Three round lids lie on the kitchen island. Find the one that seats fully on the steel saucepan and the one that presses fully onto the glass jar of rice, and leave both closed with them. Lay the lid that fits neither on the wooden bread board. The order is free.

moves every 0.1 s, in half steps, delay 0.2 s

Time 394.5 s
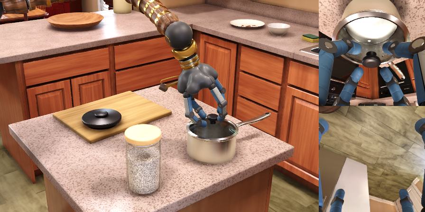C524 R376584411510599499531496405195t500390679i609500679m500609679r391500679e397531510 L543642552538592497443526578061t500542678i541500678m500461678r462500678e459549638

L496494500i501501501
L496492500i499501501
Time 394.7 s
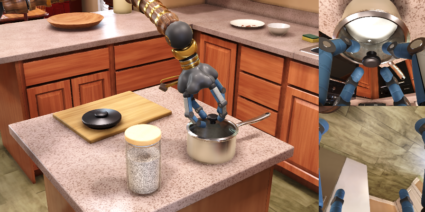C524 R376584411510599499531496405195t500390679i609500679m500609679r391500679e397531510 L543642552538592497443526578058t500539679i545500679m500462679r462500678e459549638

L494486500i495500500
L490478499i494499500
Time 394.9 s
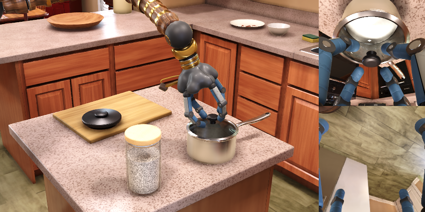C524 R376584411510599499531496405195t500390679i609500679m500609679r391500679e397531510 L543642552538592497443526578056t500538679i545501679m500462679r462500678e459549638

L482462499i494499499
L474446502e494470502
